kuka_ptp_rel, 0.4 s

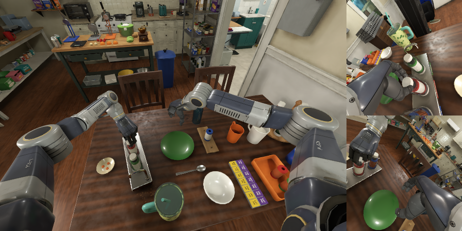R joints 31 83 -90 86 66 -56 28, 573 -53 289, 0 0 -100, 85 53 0, 56, tips 15 11 125, 24 82 126, 6 83 126, -10 40 66, -22 39 60. L joints 21 74 -89 29 110 -99 -129, 539 198 176, 1 -1 -100, 73 68 0, 23, tips 24 -28 124, 23 -67 125, 6 -64 125, -10 -42 56, -22 -41 51. Torso joints 665. Base. Camera 116 -7 778, 70 -5 -71, -7 -100 0

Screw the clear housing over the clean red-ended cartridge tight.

R: PTP_REL {A1 0.09, A2 -0.03, A3 0.00, A4 0.02, A5 0.03, A6 0.04, A7 -0.07}
R: GRIP(56.1)
L: PTP_REL {A1 -0.91, A2 0.13, A3 0.00, A4 -1.15, A5 -0.27, A6 -0.76, A7 -1.20}
L: GRIP(7.8)
L: SET_thumb({thumb_x -1.7, thumb_y -0.5, thumb_z -0.1})
L: SET_middle({middle_x -0.1, middle_y -1.5, middle_z 0.7})
